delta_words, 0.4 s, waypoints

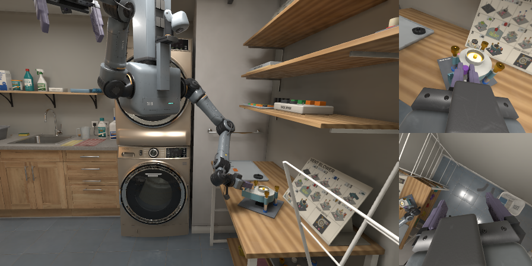R -280 -130 488, 30 90 -31, -72 0 -69, 94. L 290 496 1070, 86 34 39, 41 0 -91, 14. Base. Camera 1515, 1 19 98, 100 -3 0

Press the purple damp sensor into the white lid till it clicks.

L down 9 tipaway 0 close 14 B500500500
